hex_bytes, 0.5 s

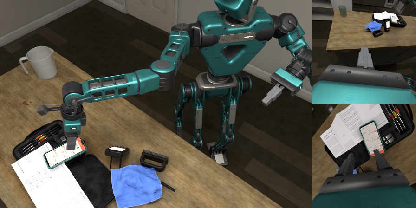R -319 768 494, -27 95 -16, -33 6 94, 60. L 378 698 597, -71 48 -51, -57 2 82, 0. Camera 946, -1 76 65, 100 2 0

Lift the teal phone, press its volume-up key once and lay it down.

85D9B4A6285A9595FF000800801800800800800FFF
